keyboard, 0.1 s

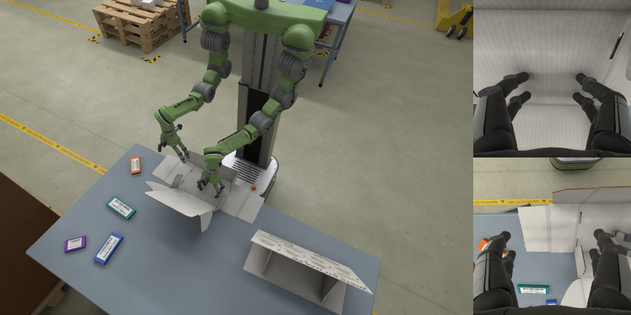R -296 1033 783, -2 100 -4, 89 0 -46, 126, tips 19 -74 146, 18 74 147, -18 74 147, -18 -74 147. L -105 1138 631, -9 99 -15, 88 1 -48, 74, tips 19 45 147, 18 -45 146, -18 -45 147, -18 45 147. Base. Camera 1959, 2 80 59, 100 -2 0

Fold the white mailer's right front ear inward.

R> d3 f2 w22 i1 L> z18
